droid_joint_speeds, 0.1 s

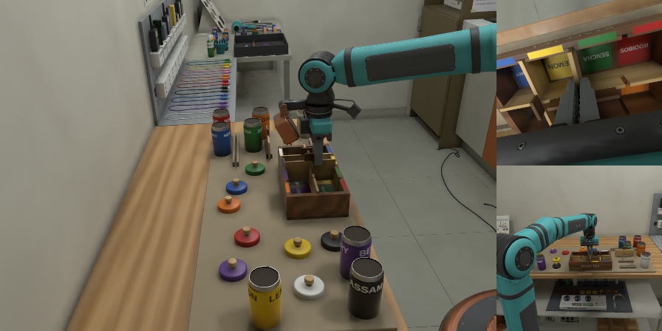R joints 4 0 101 0 79 -22, 654 -38 947, 0 0 -100, -31 95 0, 4. Camera 497 960 1466, 29 -84 -47, -95 -30 -5

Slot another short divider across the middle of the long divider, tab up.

[0.00, 0.01, 0.03, 0.00, -0.03, 0.00, 1.00]
